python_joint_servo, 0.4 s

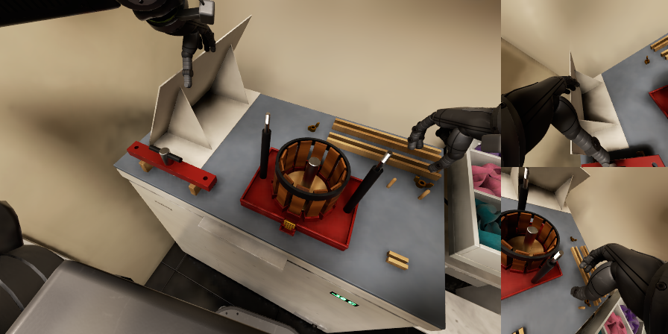R joints 134 64 -122 129 86 -56 42, 458 -184 252, -1 0 -100, 91 42 -1, 36, tips 13 15 105, 20 64 105, 5 64 105, -8 34 55, -18 33 50. L joints 136 59 -117 117 83 -73 63, 509 244 310, 1 0 -100, -100 -9 -1, 81, tips 13 26 94, 18 -104 94, 4 -105 96, -11 -105 92, -24 -101 75. Torso joints 734. Base. Head 17 52. Camera 132 27 546, 58 18 -80, 29 -96 0
right.servo_j([2.339, 1.119, -2.121, 2.250, 1.493, -0.986, 0.738])
right.gripper.move(0.036)
right.move_thumb(0.013, 0.015, 0.105)
right.move_index(0.020, 0.064, 0.105)
right.move_middle(0.005, 0.064, 0.105)
right.move_ring(-0.008, 0.034, 0.055)
right.move_little(-0.018, 0.033, 0.050)
left.servo_j([2.379, 1.030, -2.046, 2.047, 1.442, -1.277, 1.094])
left.gripper.move(0.081)
left.move_thumb(0.013, 0.026, 0.094)
left.move_index(0.018, -0.104, 0.094)
left.move_middle(0.004, -0.105, 0.096)
left.move_ring(-0.011, -0.105, 0.092)
left.move_little(-0.024, -0.101, 0.075)
torso.move(0.734)
base.move(0.000, 0.000, 0.000)
head.move(0.299, 0.913)

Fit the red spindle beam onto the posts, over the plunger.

right.servo_j([2.327, 1.098, -2.122, 2.229, 1.494, -0.976, 0.737])
right.gripper.move(0.037)
right.move_thumb(0.012, 0.015, 0.105)
right.move_ring(-0.008, 0.034, 0.056)
right.move_little(-0.018, 0.033, 0.049)
left.servo_j([2.366, 1.025, -2.050, 2.026, 1.441, -1.265, 1.081])
left.move_thumb(0.013, 0.027, 0.094)
base.move(-0.054, -0.033, 0.002)
head.move(0.297, 0.913)
